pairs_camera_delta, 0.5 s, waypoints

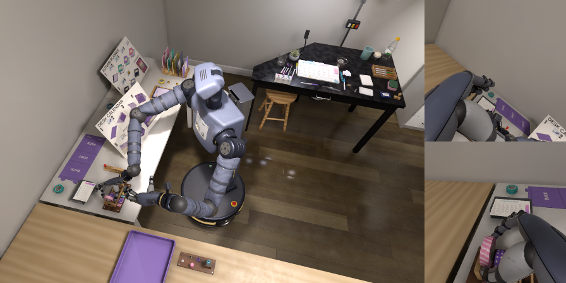R -570 309 1480, -24 93 27, -95 -28 12, 76, tips 15 16 125, 21 78 126, 4 136 115, -16 130 109, -36 118 91. L -324 185 1176, -50 -50 71, 86 -36 35, 96, tips 15 12 123, 21 -106 124, 4 -106 125, -13 -107 122, -28 -104 102. Base. Camera 2264, 4 -58 -81

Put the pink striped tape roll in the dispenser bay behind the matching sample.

R: position x=+0 y=+12 z=+14 rotation rx=+0.0 ry=-0.1 rz=+0.1 grip=-3 thumb thumb_x=+0 thumb_y=+2 thumb_z=+0 index index_x=+0 index_y=-3 index_z=+0 middle middle_x=+0 middle_y=+0 middle_z=+0 ring ring_x=+0 ring_y=+0 ring_z=+0 little little_x=+0 little_y=+0 little_z=+0 | L: position x=+0 y=+1 z=+0 rotation rx=+0.0 ry=+0.0 rz=+0.0 | base forward=+0 left=+0 turn_left=+0.0
